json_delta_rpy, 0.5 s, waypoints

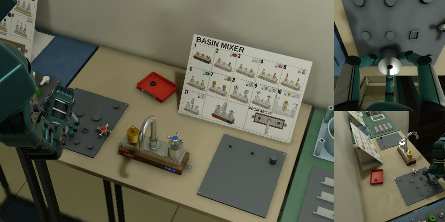R 447 297 36, 0 0 -100, -34 -94 0, 44, tips 0 -29 151, 27 16 151, -27 16 152. Base. Camera -328 -642 1383, 58 37 -73, 54 -84 0

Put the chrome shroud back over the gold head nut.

{"arm": {"position": {"x": 13.7, "y": -32.8, "z": 57.3}, "rotation": {"roll": -0.1, "pitch": 0.0, "yaw": 3.0}, "grip": 0.20, "thumb": {"thumb_x": 0.0, "thumb_y": 13.1, "thumb_z": -4.9}, "index": {"index_x": -20.7, "index_y": -11.5, "index_z": -9.2}, "middle": {"middle_x": 21.1, "middle_y": -12.0, "middle_z": -9.3}}}
